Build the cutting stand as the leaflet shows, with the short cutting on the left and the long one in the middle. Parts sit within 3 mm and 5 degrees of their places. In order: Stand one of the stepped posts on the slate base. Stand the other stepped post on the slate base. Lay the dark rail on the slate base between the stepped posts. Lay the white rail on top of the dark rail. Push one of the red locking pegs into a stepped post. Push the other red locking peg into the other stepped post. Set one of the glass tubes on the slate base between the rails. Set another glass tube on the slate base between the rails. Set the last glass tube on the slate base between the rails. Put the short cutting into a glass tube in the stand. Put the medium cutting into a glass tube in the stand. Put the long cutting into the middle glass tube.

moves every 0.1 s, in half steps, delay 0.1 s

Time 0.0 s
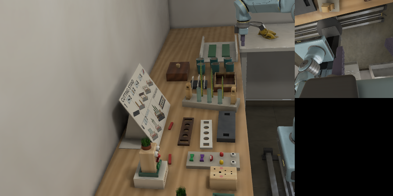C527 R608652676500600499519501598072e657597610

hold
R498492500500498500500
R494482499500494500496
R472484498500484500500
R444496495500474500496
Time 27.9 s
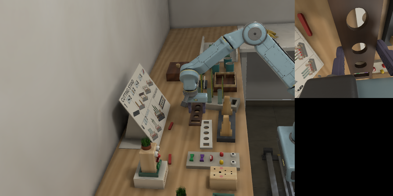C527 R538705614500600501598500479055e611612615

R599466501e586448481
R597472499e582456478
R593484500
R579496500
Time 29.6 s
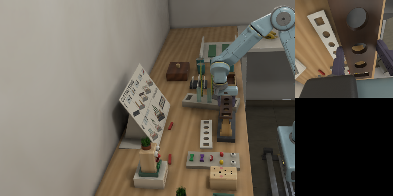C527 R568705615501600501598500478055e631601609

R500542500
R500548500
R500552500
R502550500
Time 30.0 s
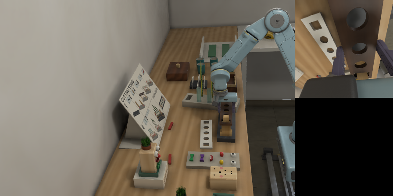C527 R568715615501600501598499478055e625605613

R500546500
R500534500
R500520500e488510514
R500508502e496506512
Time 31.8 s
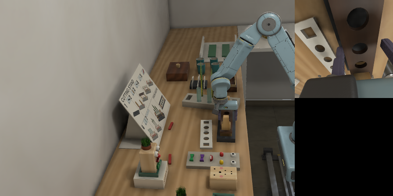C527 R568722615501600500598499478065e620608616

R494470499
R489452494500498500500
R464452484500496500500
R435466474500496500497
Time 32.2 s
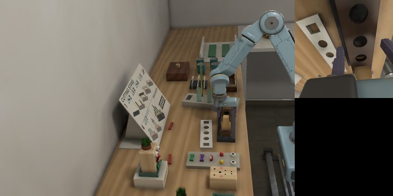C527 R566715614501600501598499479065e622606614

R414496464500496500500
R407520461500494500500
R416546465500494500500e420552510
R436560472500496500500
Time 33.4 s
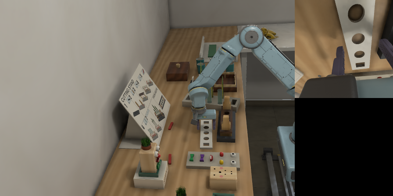C527 R541727604500600500599500485062e600620615

R502530500
R502532500
R502526498
R502516498
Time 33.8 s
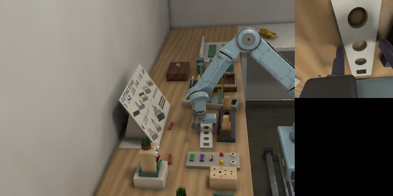C527 R541733604500600500599500485062e597623615

R502508500
hold
hold
R500500500500500500487
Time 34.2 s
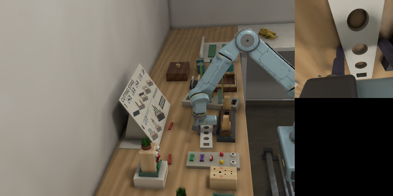C527 R541734604501600500599499485062e596623615

hold
hold
hold
hold
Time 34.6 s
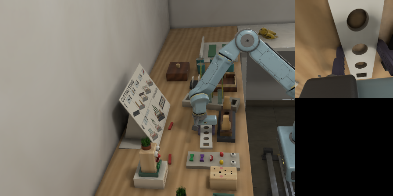C527 R541734604501600500599499485055e596623615

hold
R500500500500500500490
hold
hold
hold
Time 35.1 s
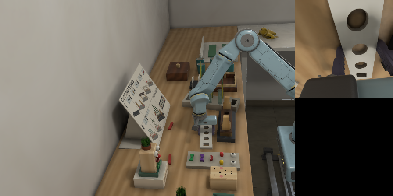C527 R541734604501600500599499485055e596623615

hold
R500484500
R500466500
R504438501500502500500e535470499
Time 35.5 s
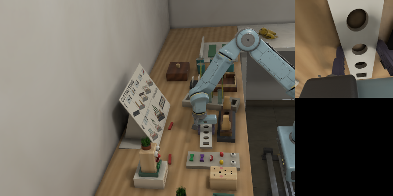C527 R541731604501600500599499485055e598622614

R510418504500504500500e549460497
R519402507500504500500
R529400511
R544406519500504500500
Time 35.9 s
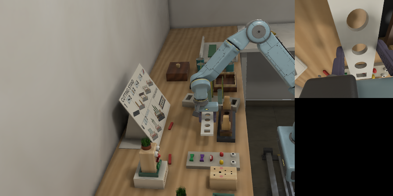C527 R545711605500600501598500483055e611611612

R559418525
R574434530500504498500
R580452533500504498500
R572482531500504500500e563474487
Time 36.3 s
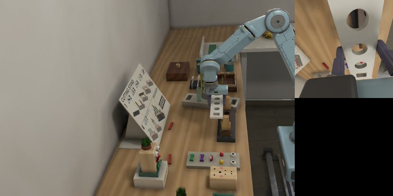C527 R560696611501600501598500480055e629601607

R557510525
R532528515
R512530504
R502520500
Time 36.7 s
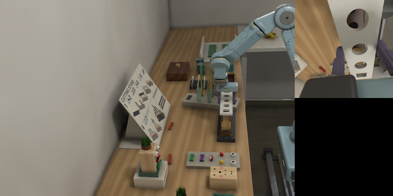C527 R568700615500600501598500479055e633600607

R502506502500502500500
R500500500
hold
hold
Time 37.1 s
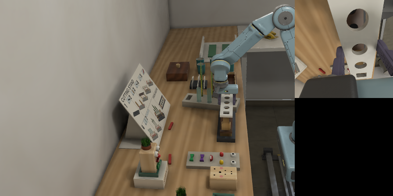C527 R568701615500600501598500478055e633600608

R500506502
R498512502498500498500
R498518500
R498522500
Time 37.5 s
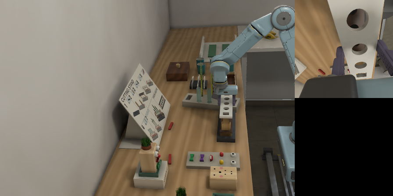C527 R568704615501600500598499478055e631601609

R500530498
R500538500
R500534500
R500520500
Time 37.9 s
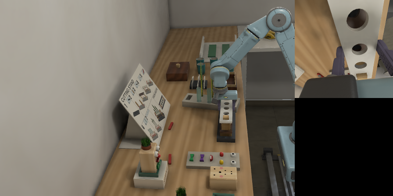C527 R568711615501600500597499478055e627603612

R500508500
hold
hold
hold
R500500500500500500510
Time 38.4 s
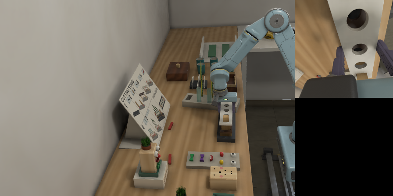C527 R568712615501600500598499478055e626604612

hold
hold
hold
hold
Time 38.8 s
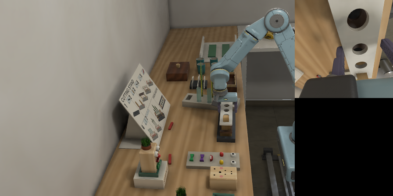C527 R568712615501600500598499478065e626604612

hold
R498498500
R496492501
R494474501
R486460502500502500493
R457464503
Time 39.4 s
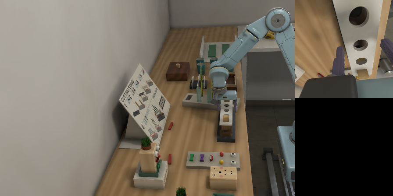C527 R566707615501600500597499477065e628603611

R426480507500502500488e462522520
R407500510500504500500e439538531
R399514511500504502494e425548529
R395526510500504502500e417556524
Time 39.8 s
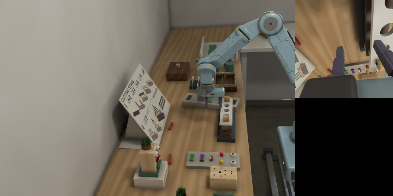C527 R547706617501600500597499475047e616610616

R397530510500504500494e418560520
R397532510500504500500e417566513
R397536510502504502494e418570507
R401540511502504502500e420576504
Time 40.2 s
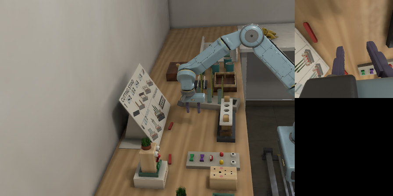C527 R525713619501600500596499472035e598624619

R403542511500504500495
R407546510500504500500
R422548508
R448542506500502502500
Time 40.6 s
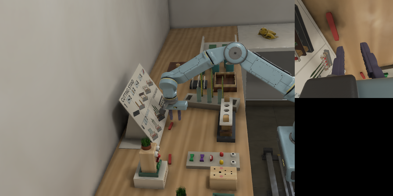C527 R506722621502600500595498469030e582642618

R475534504
R492516501
R498506500502500502497
hold
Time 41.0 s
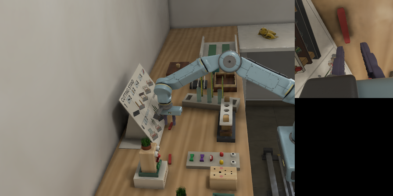C527 R502727622501600500595499468028e579647618

R502498500500500500500
hold
R500500500
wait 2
R500508500
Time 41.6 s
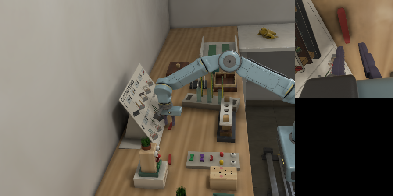C527 R503727622501600500595499468027e579647618

R500518500
R500528500
R500532500
R502528500
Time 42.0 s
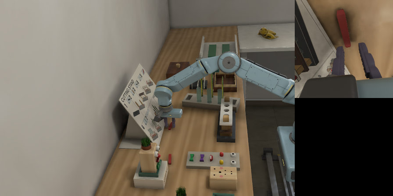C527 R503733622501600500595499468027e578649618

R504518501
hold
R500502500
hold
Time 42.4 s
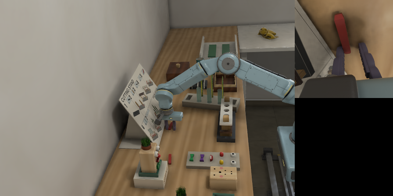C527 R503735622501600500595499468027e578650618

R500500500502500500481
hold
hold
hold
hold
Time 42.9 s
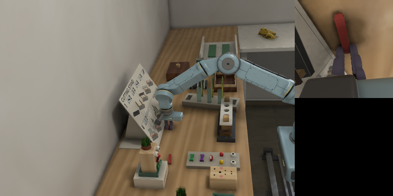C527 R503735622501600501595499468011e577650618

hold
R500500500500500500496
hold
hold
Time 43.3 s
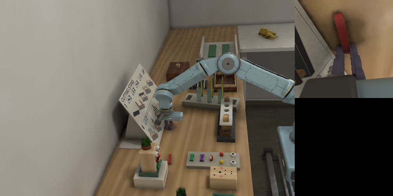C527 R503735622501600501595499468011e577650618

hold
hold
R502486500500496500500
R507468497500490500500
R526450492500480500500e529458511
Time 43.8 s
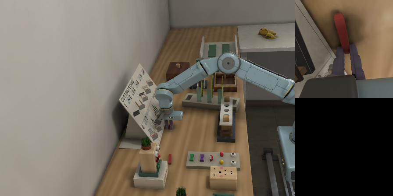C527 R504731621501600501596499472011e579648618

R547444485498468500500
R564444482498464500500
R575452475500462500500
R579458474500460498500
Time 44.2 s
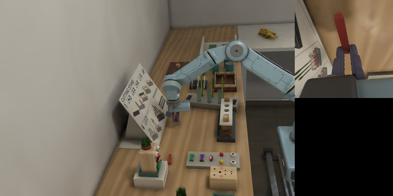C527 R516720617500600500600500497011e590633620

R581464476500460498500
R581468476500462498500
R583468472500462500500e566446502
R583470472498462500500
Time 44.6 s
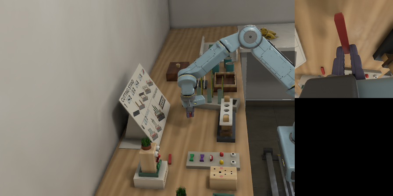C527 R534712612500600501596500527011e604619620

R583470474498462498500
R583470472500460498500
R582472470500460498500
R582472470500462500500
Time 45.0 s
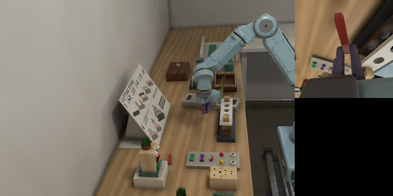C527 R552706606500600500584499554011e619609617

R582472468500462500500e570460477
R580470466500462498500
R579470464498460498500
R575472457498460498500
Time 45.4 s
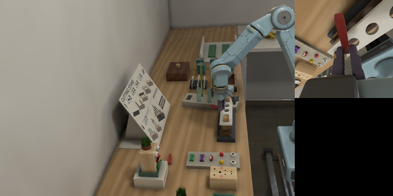C527 R570699599500600500565499576011e635600609

R574474453500462500500
R569484450500462500500
R563500447500462500500
R545534458498464498500
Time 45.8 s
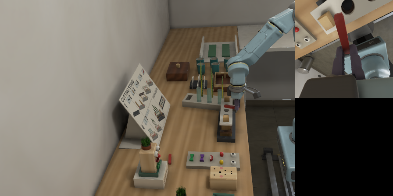C527 R585696588500600501541499591011e649594592

R528560476500466498500e473510546
R513560492498474500500
R505542493500486500500
R501520496
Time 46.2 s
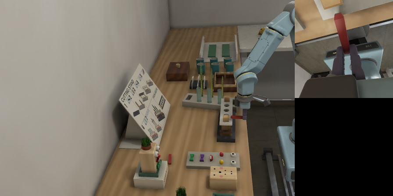C527 R589707584501600500523500597011e642596601

R498506500500500500500
R502500502
hold
hold
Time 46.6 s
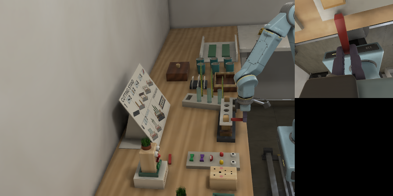C527 R589708585501600500523500597011e641596601

R494502501
R489504504
R485504506
R485502504
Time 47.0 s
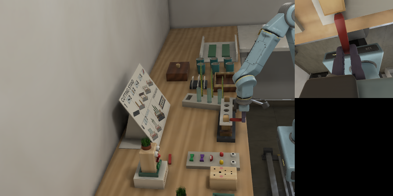C527 R587709585501600500523500597011e639597603

R483500503
R481500505
R475500506
R473500506
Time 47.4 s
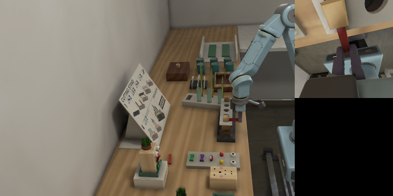C527 R583709586501600500523500597011e636599606

R473500506
R472500508
R475500506
R479500505
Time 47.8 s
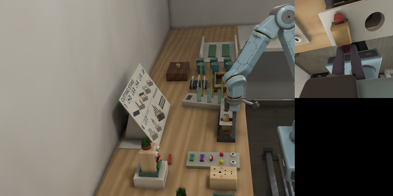C527 R577709588501600500522500597011e631601609

R488500502
hold
R500500500
hold
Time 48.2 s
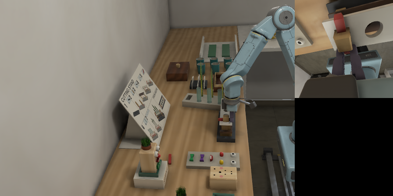C527 R575709588501600500523500597011e630601609

R500500500500498500510
R500500500
R500500500500500500500
hold
